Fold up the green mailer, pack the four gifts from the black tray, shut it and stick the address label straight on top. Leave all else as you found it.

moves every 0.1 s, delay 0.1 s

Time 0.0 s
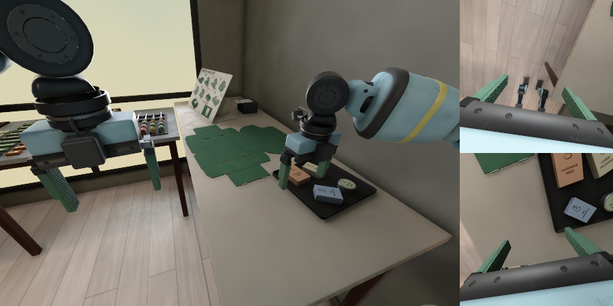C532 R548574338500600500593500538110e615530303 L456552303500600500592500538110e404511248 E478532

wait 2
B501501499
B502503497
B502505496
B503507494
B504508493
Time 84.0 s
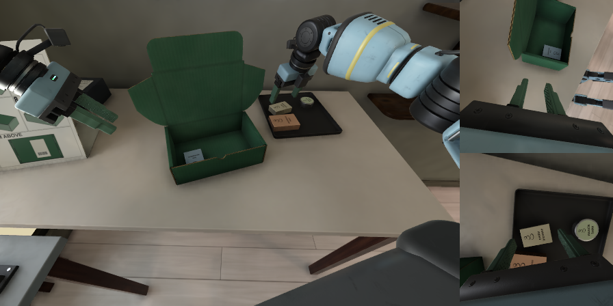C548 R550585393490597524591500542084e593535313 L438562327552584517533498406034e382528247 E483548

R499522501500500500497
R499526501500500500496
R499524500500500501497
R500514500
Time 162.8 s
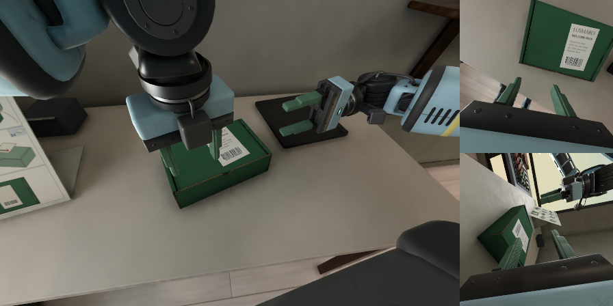C548 R531559327406514470487401496059e632535287 L488558297497600506588500548060e418502265 E483548

hold
hold
hold
hold
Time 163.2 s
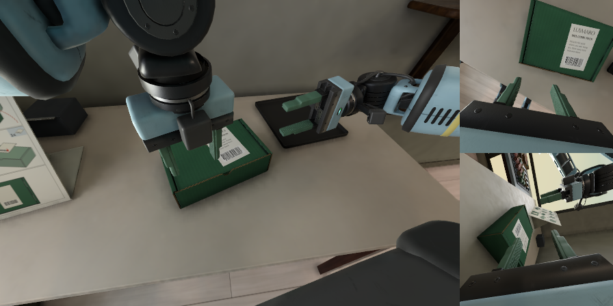C548 R531559327406514470487401496059e632535287 L488558297497600506588500548060e418502265 E483548

done
